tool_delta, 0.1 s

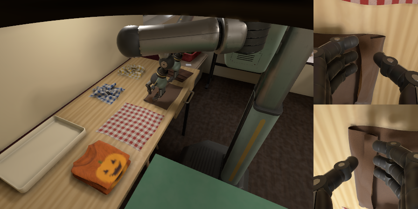R 77 599 1003, -29 95 14, 85 32 -42, 20, tips 0 -20 145, 23 18 146, 0 18 147, -23 18 147. L -17 599 814, -29 95 15, -84 -33 43, 22, tips 0 20 145, 23 -19 146, 0 -19 146, -23 -19 146. Base. Camera 1446, 0 64 77, 100 -1 0

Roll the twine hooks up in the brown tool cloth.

R502504492489500500505t500496500i500505500m500505500r500504500 L501498492511500500506t500505500i500495500m500496500r500496500 B500500500
